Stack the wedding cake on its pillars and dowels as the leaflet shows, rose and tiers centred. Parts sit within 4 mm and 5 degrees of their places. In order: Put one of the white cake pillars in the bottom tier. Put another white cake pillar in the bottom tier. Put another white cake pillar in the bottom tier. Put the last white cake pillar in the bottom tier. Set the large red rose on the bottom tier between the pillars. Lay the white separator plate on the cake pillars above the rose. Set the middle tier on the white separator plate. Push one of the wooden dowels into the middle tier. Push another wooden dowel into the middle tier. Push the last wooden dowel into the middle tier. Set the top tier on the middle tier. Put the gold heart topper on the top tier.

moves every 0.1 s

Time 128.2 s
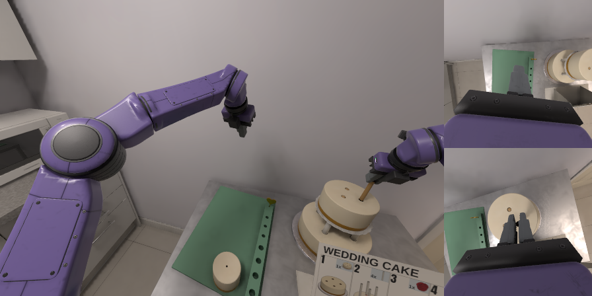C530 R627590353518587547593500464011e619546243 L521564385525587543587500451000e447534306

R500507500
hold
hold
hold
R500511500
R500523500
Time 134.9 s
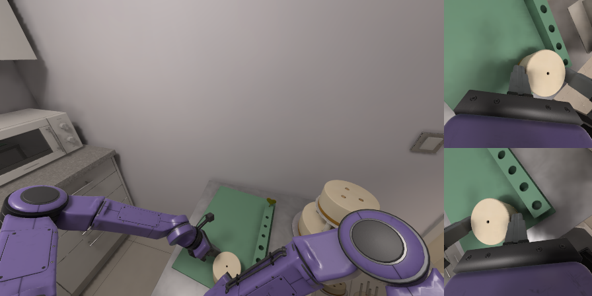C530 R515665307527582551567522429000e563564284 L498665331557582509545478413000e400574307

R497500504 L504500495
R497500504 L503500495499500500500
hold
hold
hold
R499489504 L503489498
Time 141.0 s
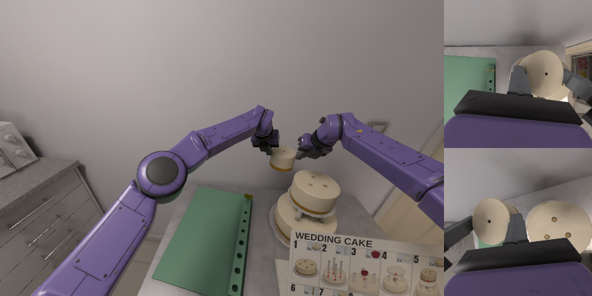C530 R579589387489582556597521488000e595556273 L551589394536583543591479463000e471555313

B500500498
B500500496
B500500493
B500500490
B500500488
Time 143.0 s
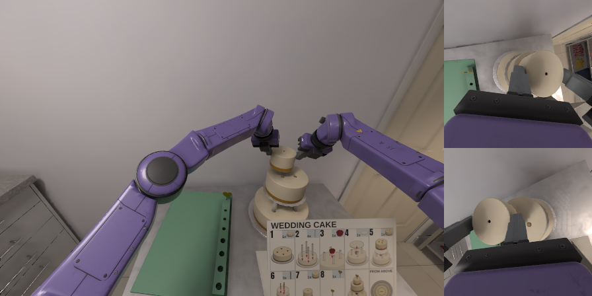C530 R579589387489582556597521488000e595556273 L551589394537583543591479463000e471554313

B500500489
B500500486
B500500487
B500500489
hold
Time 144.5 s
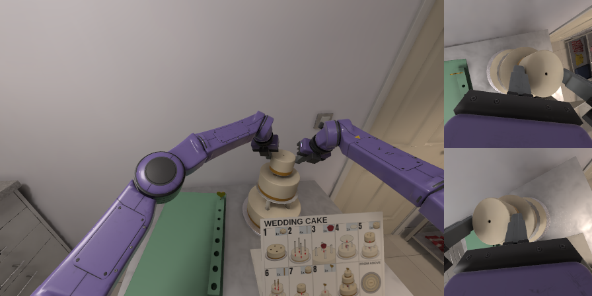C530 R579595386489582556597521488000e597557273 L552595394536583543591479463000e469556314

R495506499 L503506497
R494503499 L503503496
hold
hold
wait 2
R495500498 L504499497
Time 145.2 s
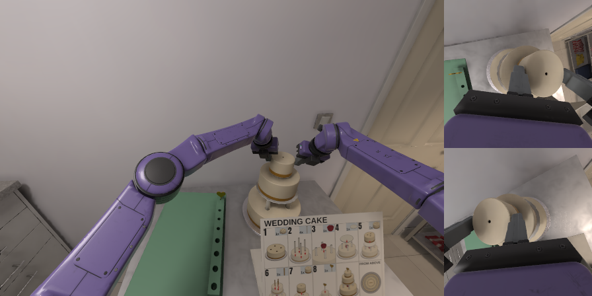C530 R579596387489582556597521488000e597558273 L552597394536583543591479463000e469556314

R495502498 L504501496
R496503498 L504503496
R495503499 L504503497
R495502500 L504502497
R495502500 L504501498
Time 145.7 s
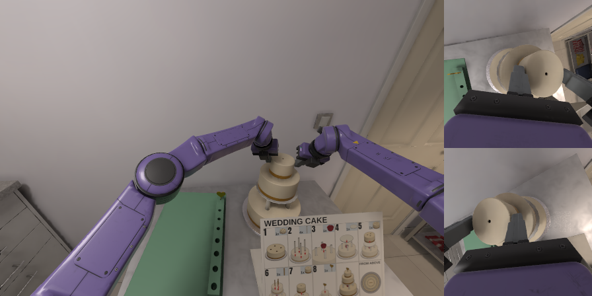C530 R579598386489582556597521488000e598559273 L552598394536583543591479463000e469557314

L503500497
hold
L503499497
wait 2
R495500499 L503500497
hold
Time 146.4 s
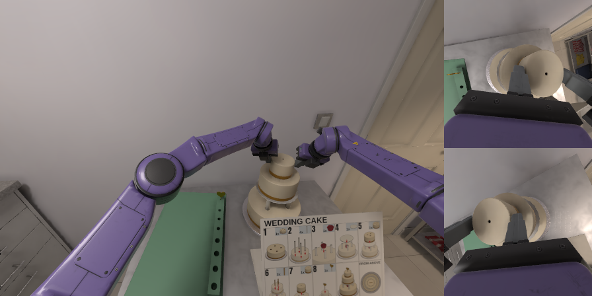C530 R579599386489582556597521488000e599559273 L552599394537582543591479463000e469557315

R495501500
R495501500 L504501498
hold
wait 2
R499500499 L498500499
R504500497 L493499501
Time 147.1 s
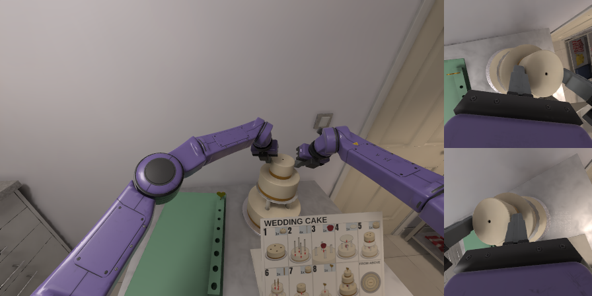C530 R579599386488582556597522489000e599559273 L552599394537582543590479463000e468557315

R509498496 L489494502
R512493496 L486486504
R511480496 L487471503
R510469497 L488459503
R508465497 L492456501
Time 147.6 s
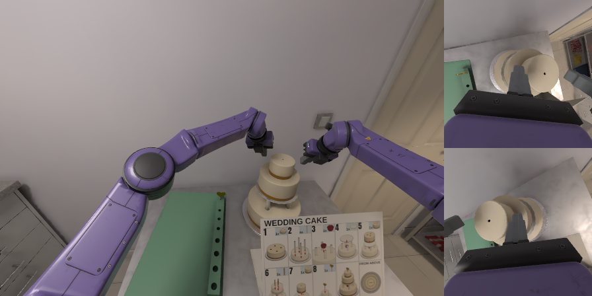C530 R584592385488582556597522489000e600558271 L547589395538582543590478463000e465554315

R506471498 L495462500
R504482499 L498477500
R502492500
hold
hold
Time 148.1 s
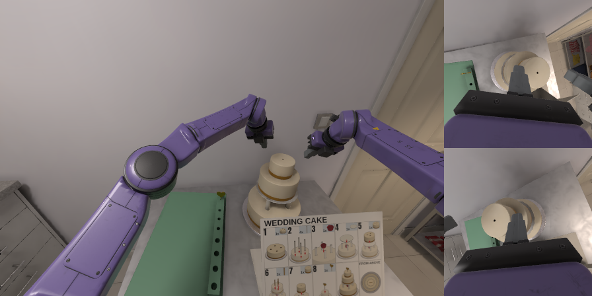C530 R585586385488582556597522489000e598555271 L546581395538582543590478463000e467551313

hold
L500499499 B500500499
B500500491
B500500475
R502500499 L502500499 B500500457
R505500498 B500500444
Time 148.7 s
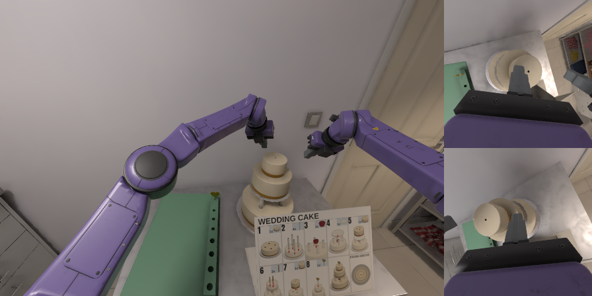C530 R586586384488582556597522489000e599555271 L546581395538582543590478463000e468551312

L505500498 B500500435
B500500432
R500499499 B500500434
B500500442
B500500454
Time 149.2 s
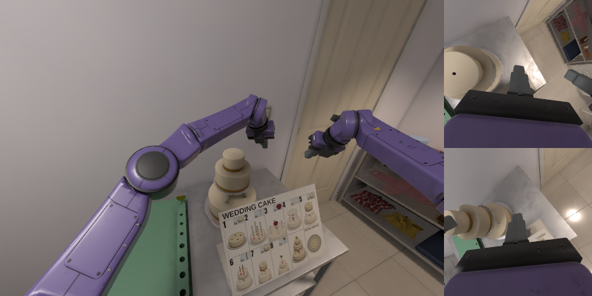C530 R586586384487582556597522489000e598555271 L546581395538582543590478463000e467551313

R497500500 B500500470
R497500501 B500500487
R496500502 L496500501
hold
hold
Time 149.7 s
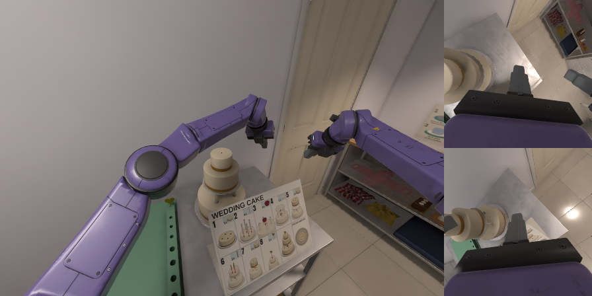C530 R585586385487582556597522489000e599555271 L546581395538582543590478463000e467551313

hold
hold
L489505494501503500530
L474511489501505501500
L457517482502508501500
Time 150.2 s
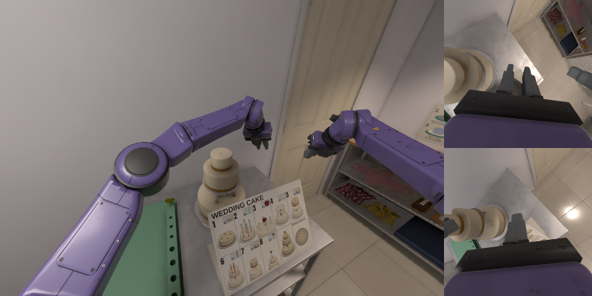C530 R585586385487582556597522489000e598555271 L542583394538582543589479460031e459549314

R497499500 L448520477502511501500
L444523473503512501500
L444524472503513501500
L444525474502513502500
L443526478502513502500
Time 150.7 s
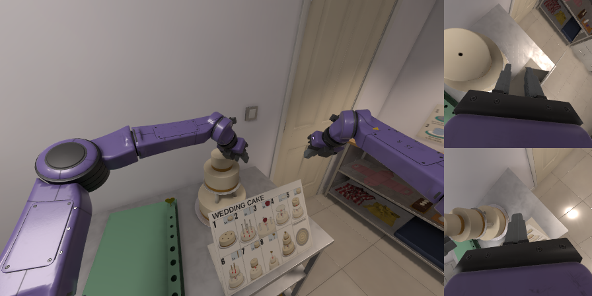C530 R585586385488582556597522489000e598555271 L520592383544580540581483445030e427548313

L441527483502513502500
L440528488502513502500
L440528493502512502500
L440530497502512502500
L441531501503512502500
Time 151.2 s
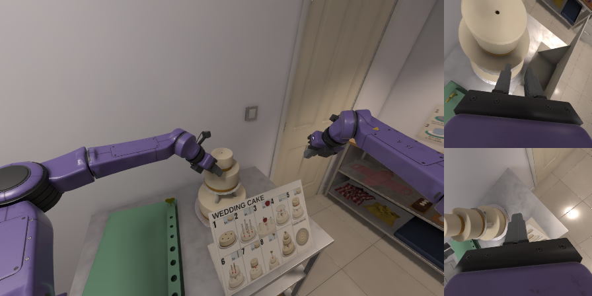C530 R585586385488582556597522489000e599555271 L494604378549580534570487430030e403558305

L443533505503513502500
L445535508503513501500
L447536511503512501500
L449536513503512501500
L450536515503511502500
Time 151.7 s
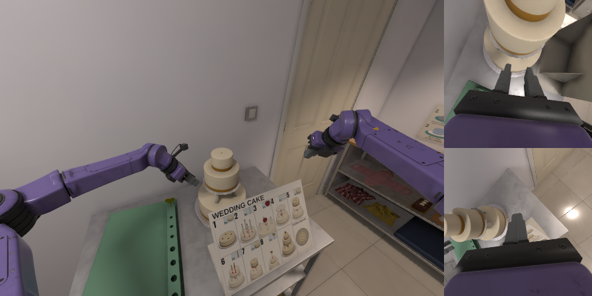C530 R585586385488582556597522489000e599555271 L470619381554579529556492417030e391569298

L451537515503511502500
L451537516503512502500
L451537516503512502500
L451537516503512502500
L453537514503511501500
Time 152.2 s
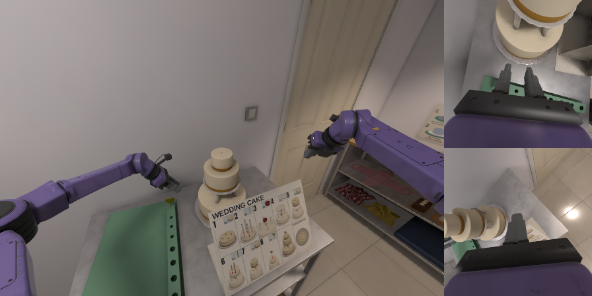C530 R585586385488582556597522489000e598555271 L448635388556580522540497408030e390575298

L458537513503510501500
L470534509503507501500
L483529506502504501500
L493518502
hold
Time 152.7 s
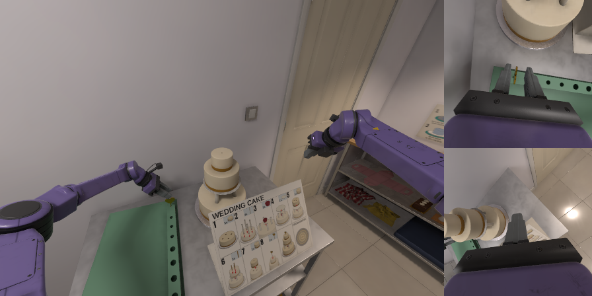C530 R585586385488582556597522489000e599555271 L436649392558580518531500405030e394580302

L499502500
hold
hold
L501508500
L502516500
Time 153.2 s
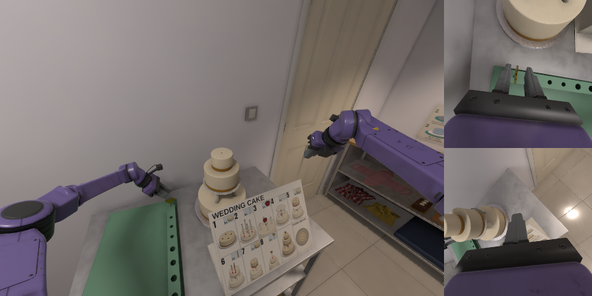C530 R585586385488582556597522489000e598555271 L436651392557580519531500405030e394580302

L502523500
L502525501
L501523501
L501519501
L501511500500500500500
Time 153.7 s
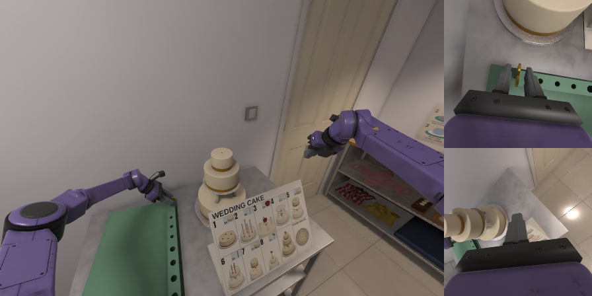C530 R585586385488582556597522489000e598555271 L437661392557580519531500405030e397584305

hold
L500501500
hold
hold
L500500500500500500470
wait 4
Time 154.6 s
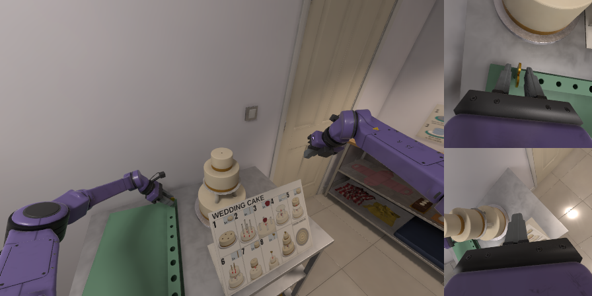C530 R585586385488582556597522489000e598555271 L437662392557580518531500405016e397585305

hold
hold
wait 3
L500485500
L500470500
L502455500
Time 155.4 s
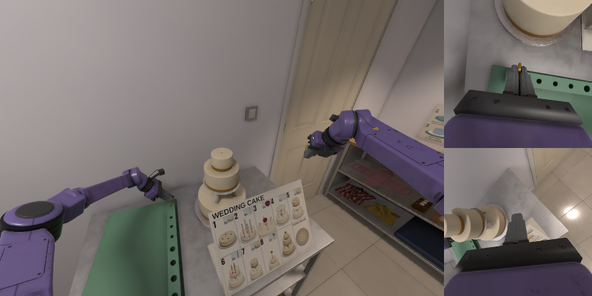C530 R585586385488582556597522489000e598555271 L437656392557580519531500405007e396583304

L506449499
L515445500500499500500
L525443500
L531442501499498500500
L533441501499498500500
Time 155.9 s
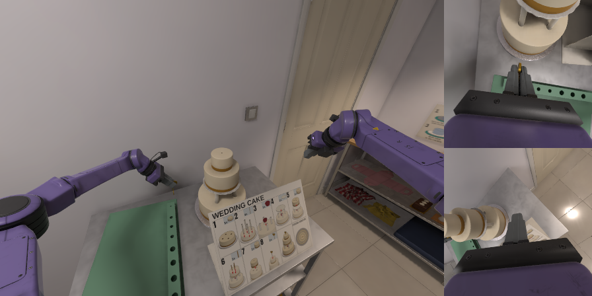C530 R585586385488582556597522489000e598555271 L445631393557580520533500406007e393575301

L534441502500497500500
L536442502
L537443503500498500500
L538444504500498500500
L539445505500498500500
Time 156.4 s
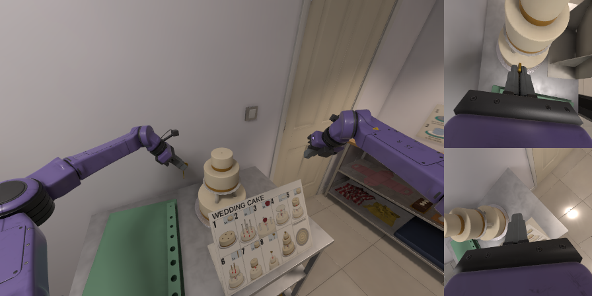C530 R585586385488582556597522489000e598555271 L461606394556580522536500407007e398566304

L541446506500498500500
L542447507500498500500
L543448507500497500500
L543448507
L543448507501497500500
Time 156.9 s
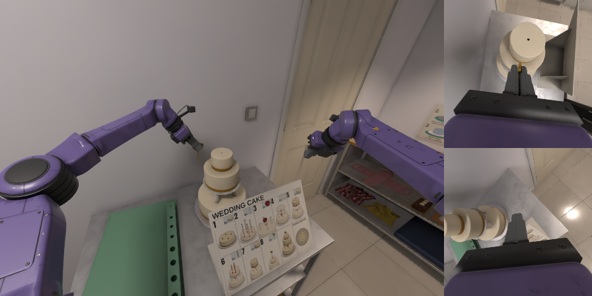C530 R585586385488582556597522489000e598555271 L479583397555580523539500408007e411555309

L545452509
L548458510501497500500
L550474512
L548491513500498499500
L534506510
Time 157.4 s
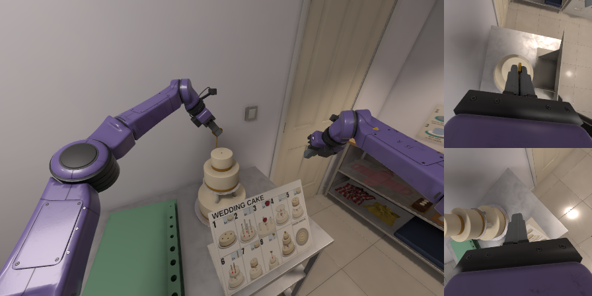C530 R585586385488582556597522489000e598555271 L500570402554580525542500409007e434549315

L517513506
L503513502
L498510500
L498508500
L500508500
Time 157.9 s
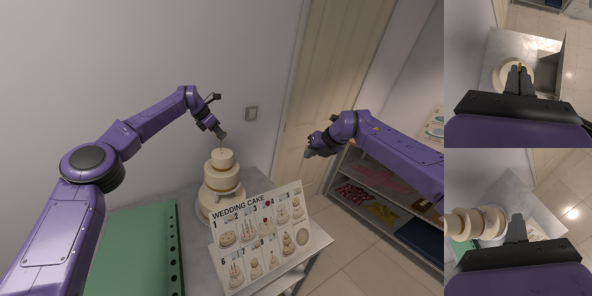C530 R586586385488582556597522489000e599555271 L502575403555580525542500409007e436551316

L501506500
hold
hold
hold
hold
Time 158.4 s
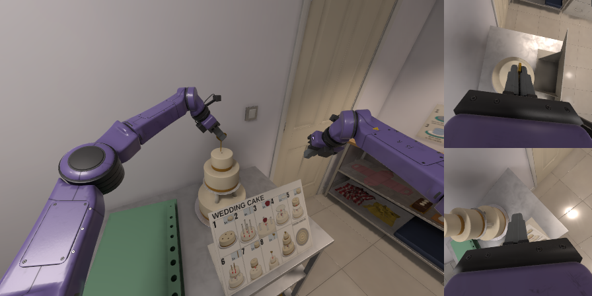C530 R585586385488582556597522489000e599555271 L502576403555580525542500409007e435552316

L502502499501500499500
L503505499502500497500
L502508499
L500509499
L500506499500500499500
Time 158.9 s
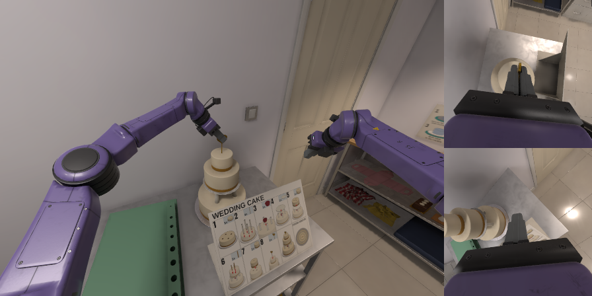C530 R585586385488582556597522489000e599555271 L503579403557578527542500409007e432553316

hold
hold
hold
hold
L500506500
L500513500
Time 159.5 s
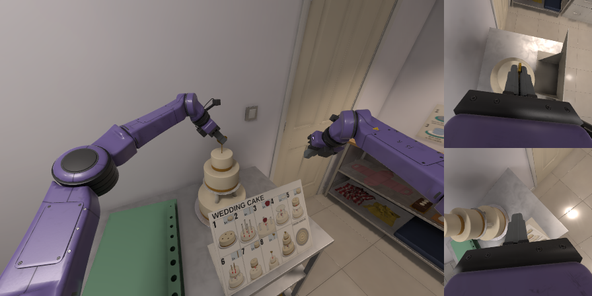C530 R585586385488582556597522489000e598555271 L503580403557578527543500409007e431553316

L500517500
L500515500
L499509500
hold
L500501499
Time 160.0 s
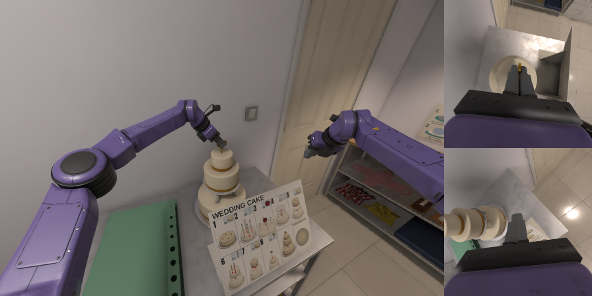C530 R585586385488582556597522489000e598555271 L503585403557578527542500409007e429555316

hold
hold
L500500500500500500523
hold
hold
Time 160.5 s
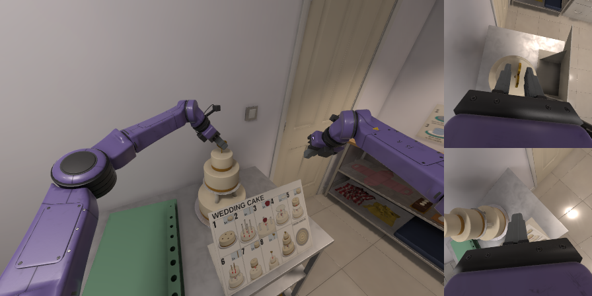C530 R585586385488582556597522489000e598555271 L503585403557578527542500409030e429555317

hold
hold
hold
L500497500
L497487499
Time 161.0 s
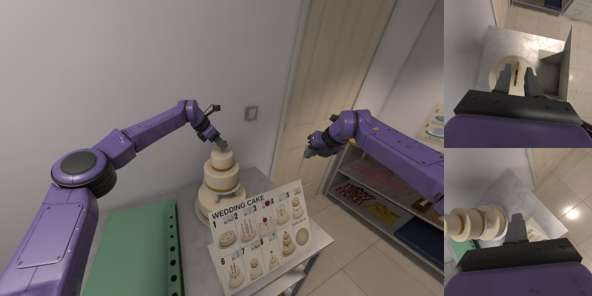C530 R585586385488582556597522489000e598555271 L503585403557578527542500409030e429555317

L494475497
L491464494
L488457492
L484453487e495478488
L481452481
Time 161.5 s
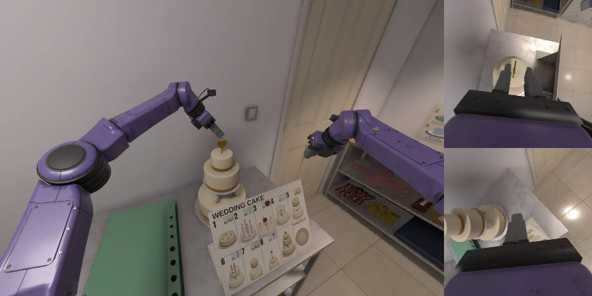C530 R585586385488582556597522489000e598555271 L498568399557578527543500410030e429550314

L479453476
L479455475
L481463479
L486473484
L493485491
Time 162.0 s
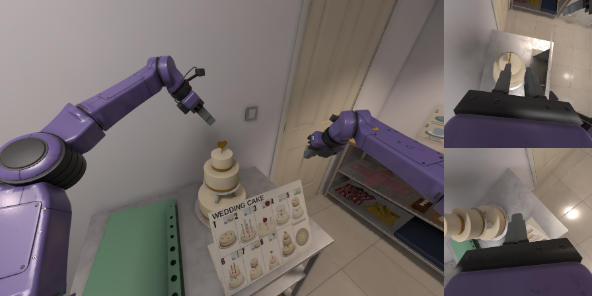C530 R585586385488582556597522489000e599555271 L490552390557577527543500410030e423542308

hold
hold
L500500500
hold
hold
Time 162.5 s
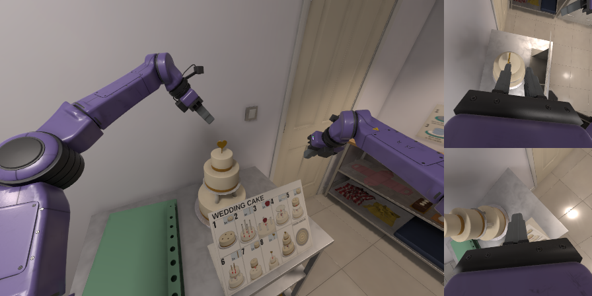C530 R585586385488582556597522489000e598555271 L490551390557578527542500409030e422541307

hold
hold
hold
hold
